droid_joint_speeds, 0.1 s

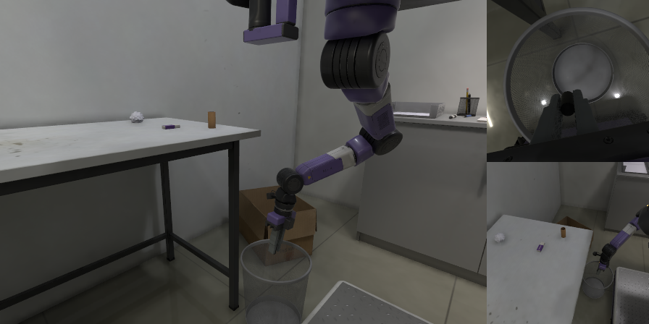R joints 92 62 -143 122 -148 61 -121, 548 -56 334, 12 10 -99, -4 -99 -11, 17. Torso joints 128. Camera 55 645 882, 66 -71 -26, -73 -68 1

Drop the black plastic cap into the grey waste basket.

[-0.01, -0.01, -0.01, -0.02, -0.01, -0.01, 0.00, 0.87, -0.083]
